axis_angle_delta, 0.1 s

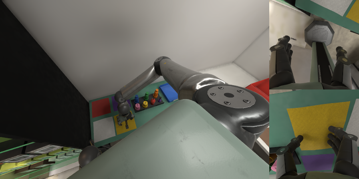R 352 -124 31, 1 0 -100, 30 96 0, 71, tips 0 -42 145, 23 48 147, 0 47 147, -23 48 147. L 211 105 102, 0 0 -100, 0 -100 0, 126, tips 0 76 145, 23 -74 147, 0 -74 147, -23 -74 147. Base. Camera 108 -46 806, 48 -32 -82, -55 -83 0

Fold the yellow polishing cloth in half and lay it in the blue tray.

right position: 0.0 0.0 0.2; rotation: -0.81 0.59 -0.05 0.1; gripper: 7.8; thumb: 0.0 -0.5 0.0; index: 0.0 0.0 -0.1; middle: 0.0 0.0 -0.1; ring: 0.0 -0.1 0.0
left position: 0.0 0.0 0.0; rotation: -0.73 0.68 0.02 0.1
base: 0.0 0.0 0.0
